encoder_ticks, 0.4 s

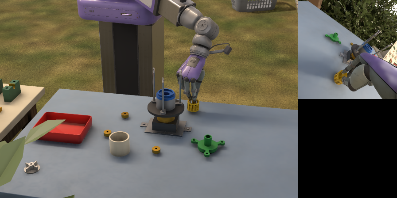R joints -60 75 81 -38 -69 86, 431 460 858, -1 0 -100, 97 -23 0, 4, tips 14 36 122, 23 56 122, 6 53 122, -8 29 64, -17 31 56. Torso joints 702. Base. Camera 1735 777 1561, -83 -30 -47, -33 94 -2
1365,2905,81,1615,1268,3022,4,14,36,122,23,56,122,6,53,122,-8,29,64,-17,31,56,702,0,0,2048

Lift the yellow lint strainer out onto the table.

1368,2901,80,1624,1279,3023,0,16,45,119,22,51,121,6,50,121,-8,29,63,-17,31,57,702,0,0,2048
